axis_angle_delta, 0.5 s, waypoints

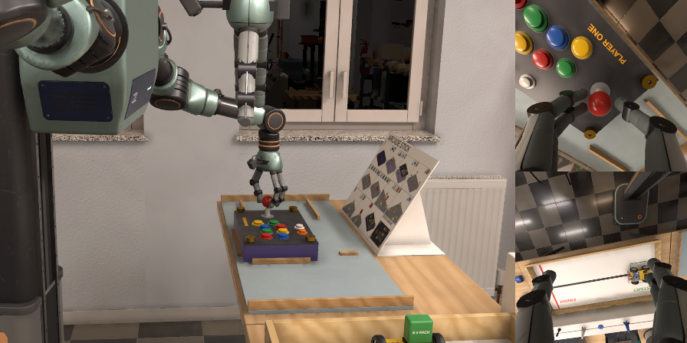R 330 -398 534, 0 0 -100, 0 100 0, 126, tips 0 -75 146, 12 74 147, -12 74 147. L 354 673 111, -1 0 -100, -74 67 1, 38, tips 0 28 145, 12 -27 147, -12 -27 147. Base. Camera 357 -1232 649, -2 97 -23, 100 2 2

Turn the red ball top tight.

right position: 0.0 0.0 0.0; rotation: 0.14 0.99 -0.02 0.1
left position: 0.0 -0.1 0.0; rotation: 0.00 0.00 1.00 67.3; gripper: 3.8; thumb: 0.0 0.0 0.0; index: 0.0 0.0 0.0; middle: 0.0 0.1 0.0
base: 0.0 0.0 0.0
